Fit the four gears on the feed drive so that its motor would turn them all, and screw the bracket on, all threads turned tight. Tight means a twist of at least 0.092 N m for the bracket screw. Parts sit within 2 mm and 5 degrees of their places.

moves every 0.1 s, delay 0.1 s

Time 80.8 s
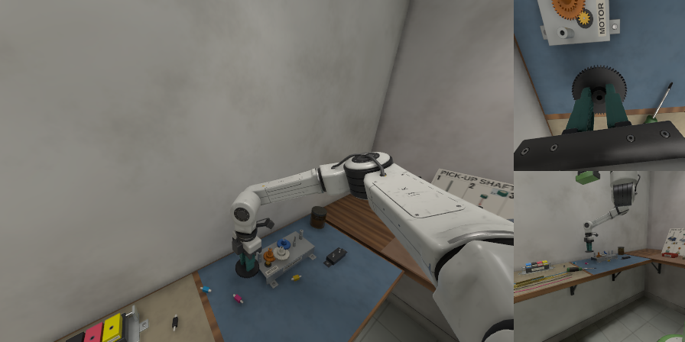C523 R494632357500600500564500424021e567542343

R543500535
R543500535
R543501535
R543501535
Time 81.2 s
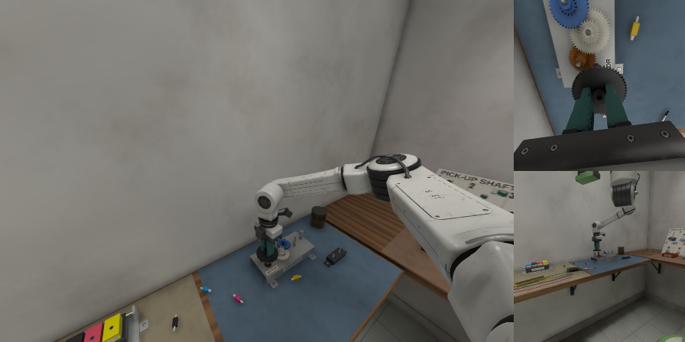C523 R512632372500600500565500424021e580542339

R543501535
R544501535
R542502534
R539503532
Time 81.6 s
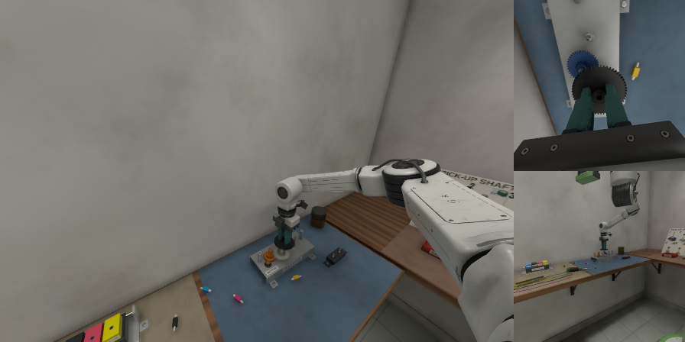C523 R530633387500600500564500424021e587544336

R532504526
R522504518501499500500
R512503510
R505502504
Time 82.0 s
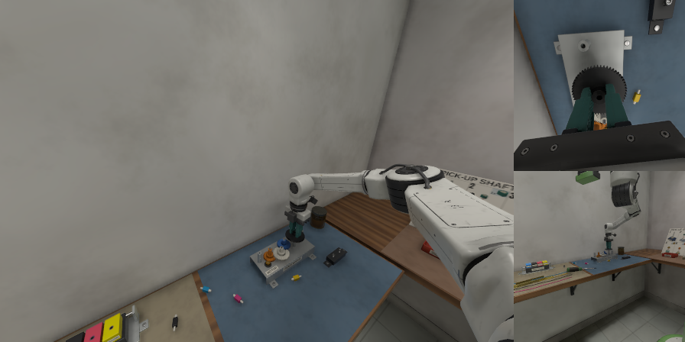C523 R542635396500600500565500424021e590547335

hold
hold
hold
R499502501499500500500
R498504502
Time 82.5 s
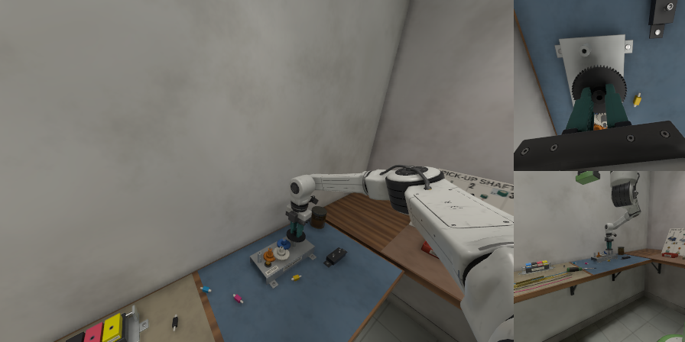C523 R543635397500600500565500424021e590547335

R498506501
R499507500
R500510500
R500513500
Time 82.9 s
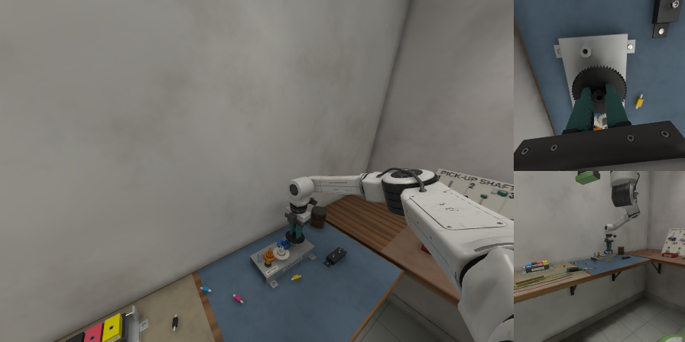C523 R542638397500600500565500424021e588549335

R500512500
R500509500
R500506500
R500505500
